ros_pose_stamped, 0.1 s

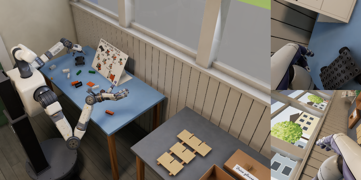R 480 -470 366, 93 -1 36, -2 -100 1, 96, tips 15 -12 123, 21 106 124, 4 106 125, -13 107 122, -28 104 102. L 703 477 90, 18 33 -93, -87 50 0, 72, tips 15 12 123, 15 -105 124, 6 -43 75, -10 -40 67, -21 -39 60. Base. Camera -291 -1488 1410, 51 57 -65, 74 -67 -2
right_pose: {position: {x: 0.4803, y: -0.4702, z: 0.3664}, orientation: {x: 0.565, y: -0.002, z: 0.825, w: 0.010}}
right_gripper: {position: 0.0960}
right_thumb: {thumb_x: 0.0149, thumb_y: -0.0120, thumb_z: 0.1231}
right_index: {index_x: 0.0211, index_y: 0.1057, index_z: 0.1242}
right_middle: {middle_x: 0.0039, middle_y: 0.1063, middle_z: 0.1253}
right_ring: {ring_x: -0.0125, ring_y: 0.1067, ring_z: 0.1216}
right_little: {little_x: -0.0281, little_y: 0.1044, little_z: 0.1022}
left_pose: {position: {x: 0.7029, y: 0.4774, z: 0.0904}, orientation: {x: -0.493, y: 0.849, z: 0.096, w: 0.164}}
left_gripper: {position: 0.0718}
left_thumb: {thumb_x: 0.0151, thumb_y: 0.0123, thumb_z: 0.1230}
left_index: {index_x: 0.0151, index_y: -0.1054, index_z: 0.1237}
left_middle: {middle_x: 0.0063, middle_y: -0.0435, middle_z: 0.0748}
left_ring: {ring_x: -0.0098, ring_y: -0.0398, ring_z: 0.0667}
left_little: {little_x: -0.0210, little_y: -0.0387, little_z: 0.0605}
base: {forward: 0.0000, left: 0.0000, turn_left: 0.000}

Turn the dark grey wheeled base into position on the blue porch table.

right_pose: {position: {x: 0.4804, y: -0.4702, z: 0.3664}, orientation: {x: 0.565, y: -0.002, z: 0.825, w: 0.010}}
left_pose: {position: {x: 0.7022, y: 0.4767, z: 0.0870}, orientation: {x: -0.491, y: 0.850, z: 0.096, w: 0.165}}
left_gripper: {position: 0.0685}
left_thumb: {thumb_x: 0.0150, thumb_y: 0.0071, thumb_z: 0.1240}
left_index: {index_x: 0.0150, index_y: -0.0976, index_z: 0.1249}
left_middle: {middle_x: 0.0063, middle_y: -0.0435, middle_z: 0.0747}
left_ring: {ring_x: -0.0100, ring_y: -0.0397, ring_z: 0.0667}
left_little: {little_x: -0.0210, little_y: -0.0386, little_z: 0.0597}
